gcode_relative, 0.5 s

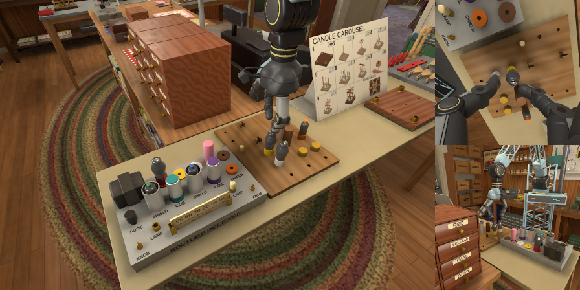R 588 -275 163, 1 0 -100, 66 -75 0, 36, tips 0 -30 176, 30 125 157, 0 29 178, -30 122 159. Camera 398 239 560, 44 -59 -68, -82 -58 -3

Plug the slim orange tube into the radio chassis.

G91 G1 X-43.3 Y-105.9 Z-25.0 A-0.3 B0.2 C-8.3 S36.3
M100 (index) 0.0 -1.3 0.6
